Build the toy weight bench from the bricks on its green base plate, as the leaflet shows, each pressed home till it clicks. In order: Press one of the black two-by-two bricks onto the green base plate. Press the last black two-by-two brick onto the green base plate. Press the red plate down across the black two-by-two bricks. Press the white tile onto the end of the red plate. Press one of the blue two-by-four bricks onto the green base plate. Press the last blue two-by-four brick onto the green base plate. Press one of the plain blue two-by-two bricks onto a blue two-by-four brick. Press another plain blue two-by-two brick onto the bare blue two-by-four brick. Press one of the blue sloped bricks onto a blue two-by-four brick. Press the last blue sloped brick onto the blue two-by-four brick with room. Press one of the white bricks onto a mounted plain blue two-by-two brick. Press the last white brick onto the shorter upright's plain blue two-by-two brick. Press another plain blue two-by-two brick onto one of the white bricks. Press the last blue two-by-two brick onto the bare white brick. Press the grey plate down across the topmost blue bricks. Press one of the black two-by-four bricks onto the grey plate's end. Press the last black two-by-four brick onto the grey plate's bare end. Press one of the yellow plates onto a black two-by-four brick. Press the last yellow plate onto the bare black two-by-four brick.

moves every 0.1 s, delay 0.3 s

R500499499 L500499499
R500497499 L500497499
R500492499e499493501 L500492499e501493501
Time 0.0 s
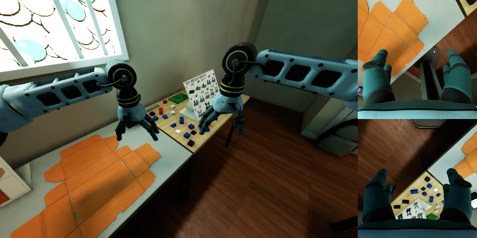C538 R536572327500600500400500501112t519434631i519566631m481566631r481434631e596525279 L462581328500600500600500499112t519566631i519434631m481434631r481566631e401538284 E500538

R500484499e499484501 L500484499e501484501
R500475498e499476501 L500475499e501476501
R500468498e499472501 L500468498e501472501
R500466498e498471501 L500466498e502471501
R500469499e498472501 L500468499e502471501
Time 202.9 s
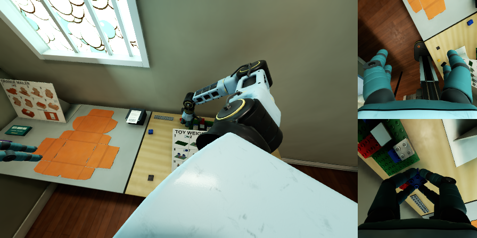C554 R518671363499600501437500422003t520492630i519511630m481508630r481488630e567562337 L397575263500600500562500578112t519566631i519434631m481434631r481566631e394532187 E448554

R508508497
R503506498t497519489i501470480m501471481r501531480
Ri501470480m501471481r501531480
Ri501470480m501471481r501531480
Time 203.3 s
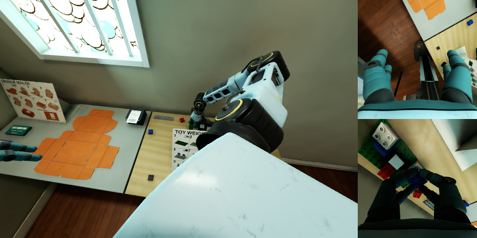C554 R530670361499600500425499434003t520492630i519511630m481509630r481488630e572556335 L396575263500600500562500578112t519566631i519434631m481434631r481566631e394532187 E448554

Ri501470480m501471481r501531480
Rt497519490i501470480m501471481r501531480
Ri501470480m501471481r501531480
R499500499i502470480m502471481r502531480
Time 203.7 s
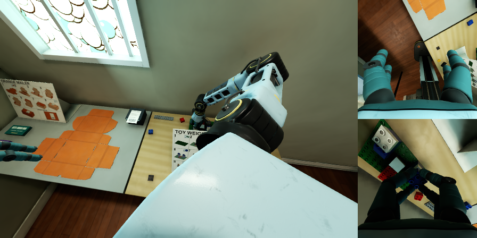C554 R531672361499600499424499434003t520492630i519511630m481509630r481488630e572557335 L397575263500600500562500578112t519566631i519434631m481434631r481566631e394532187 E448554

R499501500499499500500i502470480m502471481r502531480
R499503500i502470480m502471481r502531480
R499504500i502469480m502471481r502531480
R500505499i502469480m502471481r502531480
R501506499i502469480m502471481r502531480
R501508498i502469480m502471481r502531480
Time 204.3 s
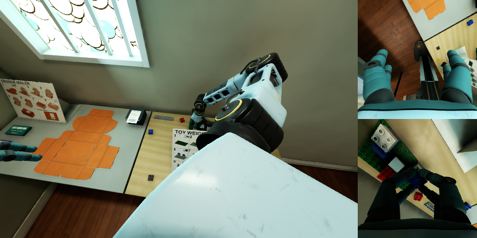C554 R530673361499600499425498434004t520492630i519511630m481509630r481489630e571558336 L397575263500600500562500578112t519566631i519434631m481434631r481566631e394532187 E448554

R500509499i502469480m502470481r502531480
R500510499i502469480m502470481r502531480
R500508499i502470480m502470481r502531480
R500506499t499520489i500470481m500469480r500530481
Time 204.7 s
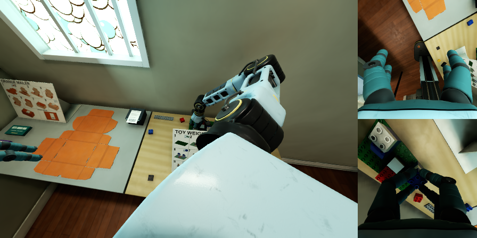C554 R530674361499600498425498434003t520492630i519511630m481509630r481488630e571559336 L397575263500600500562500578112t519566631i519434631m481434631r481566631e394532187 E448554

R500501499499500500500
R501499499
hold
hold
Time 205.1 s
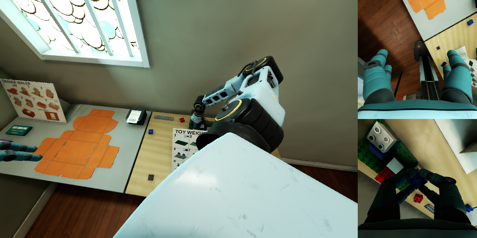C554 R530675362499600499425499434003t520492630i519511630m481509630r481488630e570560337 L396575263500600500562500578112t519566631i519434631m481434631r481566631e394532188 E448554

hold
Rt499515492i500476487m500476486r500524487
R500499499t499505498i500492497m500491497r500508497
R500498499t500499500i500501500m500501500r500499500
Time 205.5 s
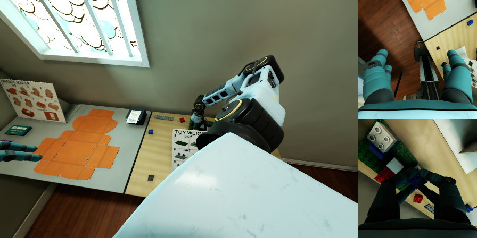C554 R530675361499600498425498434003t521492630i519511630m481509630r481489630e570559336 L397575263500600500562500578112t519566631i519434631m481434631r481566631e394532187 E448554

Rt500497500i500503500m500503500r500497500
R500498499t500495500i500504500m500504500r500496500
R500495499t499491500i500507499m500508499r500493500
R500483499t498490501i500507500m500509500r500492501
R499471498t498494501i500503500m500506500r500497500
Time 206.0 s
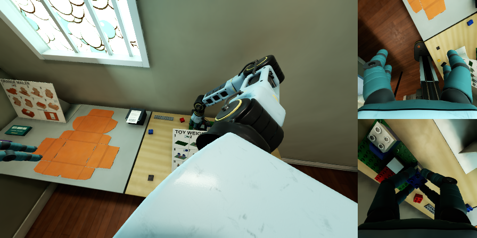C554 R530675361499600498425498434009t521489630i519514631m481512631r481486630e570559336 L397575263500600500562500578112t519566631i519434631m481434631r481566631e394531187 E448554

R493463498t499498501m500502501
R483463497500499500500t499498500i500502500m500502500r500499500
R467466498500498500500m500502500
R452469498
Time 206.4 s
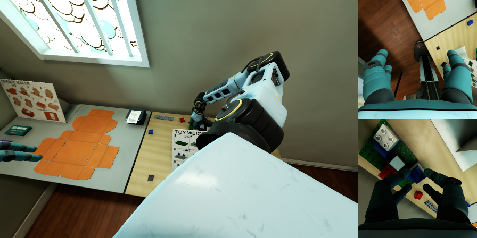C554 R530669361499600498425498434025t519480631i519520631m481520631r481479631e572556335 L397575263500600500562500578112t519566631i519434631m481434631r481566631e394532187 E448554

R442472498500497500500
R438474497500497500500
R437477497501497500500
R437479497501497500500e468526514
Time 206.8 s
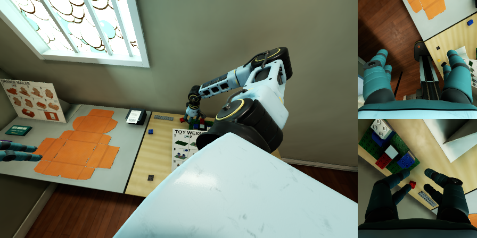C554 R518657361499600498426498433028t518478631i519522631m481522631r481479631e572553335 L396575263500600500562500578112t519566631i519434631m481434631r481566631e394532187 E448554

R437482497501497500500
R437483497501497500500
R437486497500497500500
R437488497501497500500
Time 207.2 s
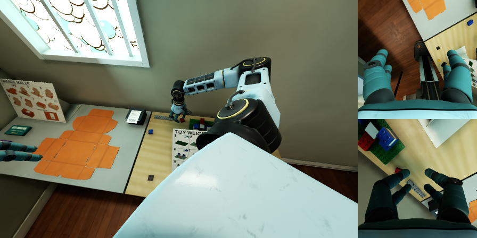C554 R497650360500600499429499430028t518478631i519522631m481522631r481479631e565561339 L397575263500600500562500578112t519566631i519434631m481434631r481566631e394531187 E448554

R437490497501497500500
R438491497501497500500
R438492497501497501500
R441494497501497501500
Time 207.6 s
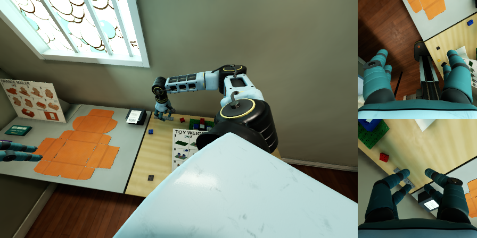C554 R476645360500600499431499428028t518478631i519522631m481522631r481479631e550569343 L397575263500600500562500578112t519566631i519434631m481434631r481566631e394531187 E448554

R452495497
R466497497
R481498498
hold
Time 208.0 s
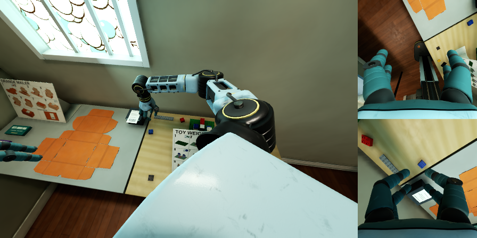C554 R455643359500600499434499425028t518478631i519522631m481522631r481479631e531575343 L397575263500600500562500578112t519566631i519434631m481434631r481566631e394531187 E448554

hold
hold
hold
hold
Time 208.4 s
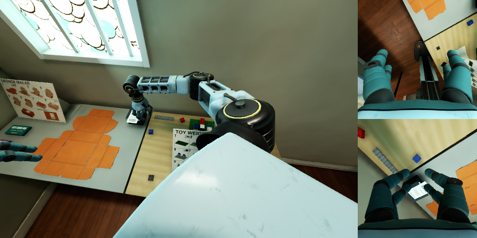C554 R448643359500600500434500425028t518478631i519522631m481522631r481479631e523576342 L397575263500600500562500578112t519566631i519434631m481434631r481566631e394531187 E448554

hold
Re498496501
Re497488504
Re494478507
Re494474507
Re491470507
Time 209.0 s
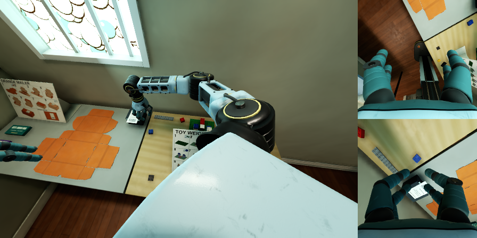C554 R448643359500600500434500425028t518478631i519522631m481522631r481479631e523576342 L397575263500600500562500578112t519566631i519434631m481434631r481566631e394531187 E448554

R501499499500500500500e491471505
Re488471504
Re488471502
Re487471500
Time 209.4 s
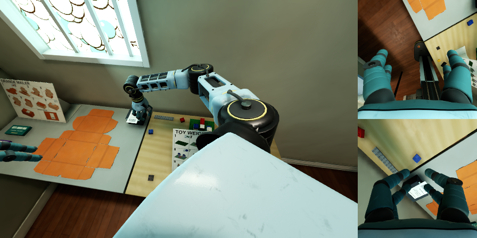C554 R448643359500600500434500425028t518478631i519522631m481522631r481479631e521568345 L397575263500600500562500578112t519566631i519434631m481434631r481566631e394531187 E448554

hold
hold
hold
R501499499
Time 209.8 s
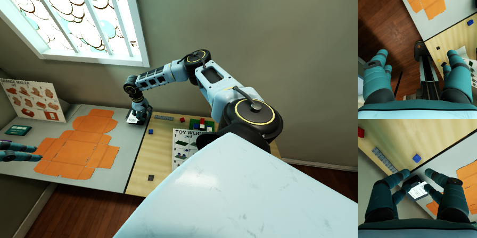C554 R448643359500600500434500425028t518478631i519522631m481522631r481479631e518558346 L397575263500600500562500578112t519566631i519434631m481434631r481566631e394531187 E448554

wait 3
R501503499e498505499 L501503499e500504502
R501509499e498511499 L501509499e500510502
R501516499e498518499 L501517499e500518502
R501523499e497524499 L501524499e500524501
